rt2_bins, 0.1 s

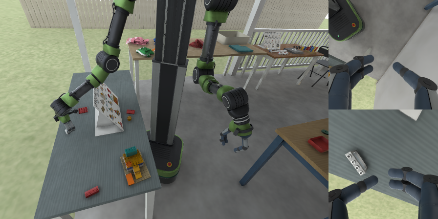R 416 -526 82, 0 4 -100, 47 88 3, 17, tips 0 -18 129, 12 17 130, -12 17 130. L 460 402 313, 0 0 -100, 57 82 0, 38, tips 0 28 146, 12 -26 146, -12 -27 147. Base. Camera 968 157 879, -75 -12 -65, -22 97 8

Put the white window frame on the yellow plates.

0 119 119 124 128 128 147 220 128 128 128 128 128 128 128 128 128 128 128 128 128 128 128 180 128 128 128 128 128 128 128 128 128 128 128 128
